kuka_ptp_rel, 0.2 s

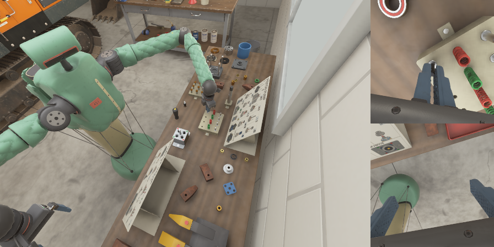R joints 27 103 -8 119 -70 101 -153, 507 -580 359, 0 0 -100, 0 -100 0, 110. L joints 91 57 -98 109 88 -83 100, 738 307 65, -1 0 -100, 75 -67 0, 6. Torso joints 649. Base. Camera 968 -386 984, -30 48 -83, 90 42 -8

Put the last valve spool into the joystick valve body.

R: PTP_REL {A1 0.11, A2 0.02, A3 -0.12, A4 0.01, A5 0.00, A6 -0.02, A7 -0.02}
L: PTP_REL {A1 0.67, A2 0.18, A3 0.59, A4 0.32, A5 0.67, A6 -0.98, A7 0.07}
L: GRIP(0.3)
